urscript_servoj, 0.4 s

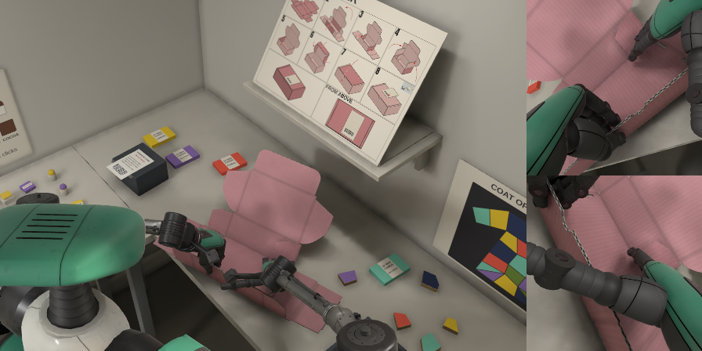R joints 104 44 -118 111 58 -41 49, 489 -78 810, -6 -5 -100, 82 57 -8, 96, tips 122 1 31, 27 144 96, 3 150 106, -18 147 96, -40 123 85. L joints 62 43 -69 123 36 -86 67, 451 74 847, -9 0 -100, -99 8 9, 0, tips 16 -40 124, 21 -52 125, 3 -51 123, -12 -49 120, -28 -51 109. Torso joints 224. Base. Camera -201 -534 1972, 60 42 -68, 57 -82 0
servoj([1.8133, 0.7599, -2.0586, 1.9320, 1.0153, -0.7157, 0.8523]) # right
rq_move(0) # right
set_thumb([0.122, 0.001, 0.031]) # right
set_index([0.027, 0.144, 0.096]) # right
set_middle([0.003, 0.150, 0.106]) # right
set_ring([-0.018, 0.147, 0.096]) # right
set_little([-0.040, 0.123, 0.085]) # right
servoj([1.0874, 0.7523, -1.2100, 2.1417, 0.6261, -1.5067, 1.1740]) # left
rq_move(255) # left
set_thumb([0.016, -0.040, 0.124]) # left
set_index([0.021, -0.052, 0.125]) # left
set_middle([0.003, -0.051, 0.123]) # left
set_ring([-0.012, -0.049, 0.120]) # left
set_little([-0.028, -0.051, 0.109]) # left
set_torso([0.224])
set_base([0.000, 0.000, 0.0000])

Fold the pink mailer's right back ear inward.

servoj([1.8896, 0.8903, -2.0848, 2.0618, 1.1163, -0.6959, 0.6569]) # right
set_middle([0.009, 0.158, 0.095]) # right
set_ring([-0.018, 0.144, 0.097]) # right
set_little([-0.039, 0.122, 0.085]) # right
servoj([1.0742, 0.7489, -1.2245, 2.1233, 0.6196, -1.4950, 1.1739]) # left
set_thumb([0.022, -0.081, 0.098]) # left
set_index([0.019, -0.030, 0.112]) # left
set_middle([0.004, -0.042, 0.119]) # left
set_ring([-0.011, -0.044, 0.119]) # left
set_base([0.000, 0.000, 0.0002])
